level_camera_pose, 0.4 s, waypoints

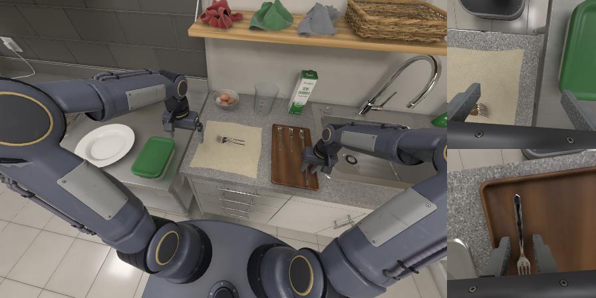R 360 608 338, 0 100 0, -97 0 23, 30. L -144 479 407, 0 100 0, -98 0 21, 110. Base. Head 11 54. Camera 636, 0 81 59, 100 0 0
R590652335500600500403500523030 L464620352500600500402500521110 B500500500 E500500

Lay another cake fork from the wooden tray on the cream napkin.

R590654334500600500403500523030
